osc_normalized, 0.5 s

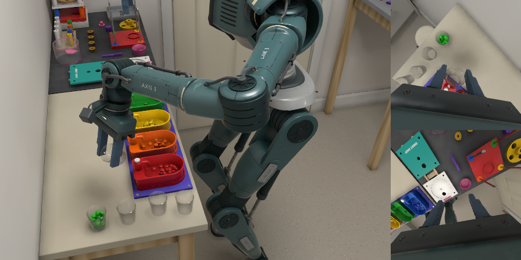R 354 -378 209, 0 0 -100, -30 -95 0, 60. L 485 291 128, 25 14 -96, 50 -87 0, 44. Base. Camera 456 1056 801, -18 -76 -63, -97 23 0

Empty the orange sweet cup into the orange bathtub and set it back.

[0.000, 0.000, 0.000, 0.000, 0.000, 0.000, -0.09, 0.454, 0.396, -0.013, 0.267, -0.477, 0.001, 0.25, 0.000, 0.000, 0.000]
